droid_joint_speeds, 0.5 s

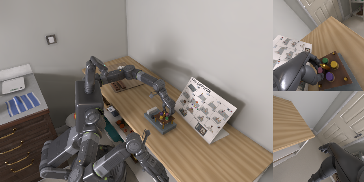R joints 119 111 -72 114 -109 97 -140, 301 -604 182, 0 0 -100, 70 -72 0, 96, tips 15 -12 123, 21 106 124, 4 106 125, -13 107 122, -28 104 102. L joints 109 2 -90 67 92 -58 7, 573 -153 106, 2 2 -100, -50 87 1, 17, tips 15 -29 125, 24 -62 125, 6 -60 125, -10 -43 56, -22 -42 51. Torso joints 164. Base. Camera 90 -1040 1033, 22 78 -59, 96 -28 -1

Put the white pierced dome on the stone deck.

[0.00, 0.00, 0.00, 0.00, 0.00, 0.00, 0.00, 0.00, 0.000, 0.000, 0.000, 0.000, 0.000, 0.000, 0.000, 0.000, 0.000, 0.000, 0.000, 0.000, 0.000, 0.000, 0.000, 0.01, -0.01, 0.02, -0.02, 0.03, -0.03, -0.02, 0.53, 0.000, 0.029, 0.000, 0.000, -0.031, 0.000, 0.000, -0.035, 0.000, 0.000, 0.005, 0.011, 0.000, 0.003, 0.009, 0.000, 0.000, 0.000, 0.000]
